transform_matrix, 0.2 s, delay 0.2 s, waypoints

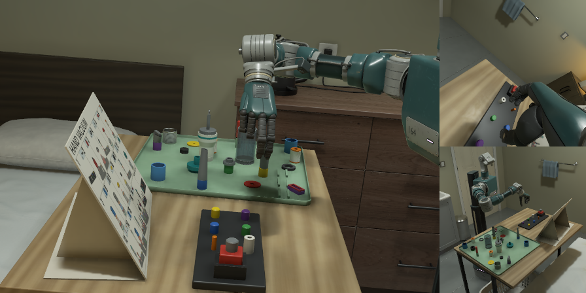R 469 -19 211, 1 1 -100, 20 98 1, 55, tips 15 12 124, 24 82 126, 6 82 126, -10 40 66, -22 39 59. Base. Camera 880 1192 615, -24 -92 -31, -97 23 7
matrix: -0.980 0.201 0.007 0.469 0.201 0.980 0.009 -0.019 -0.005 0.010 -1.000 0.211; gripper: 0.055; thumb: 0.015 0.012 0.124; index: 0.024 0.082 0.126; middle: 0.006 0.082 0.126; ring: -0.010 0.040 0.066; little: -0.022 0.039 0.059
base: 0.000 0.000 0.000

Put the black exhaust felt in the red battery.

matrix: -0.981 0.193 -0.001 0.417 0.193 0.981 0.006 -0.111 0.002 0.006 -1.000 0.214; thumb: 0.015 0.011 0.124; ring: -0.010 0.041 0.065; little: -0.021 0.039 0.059
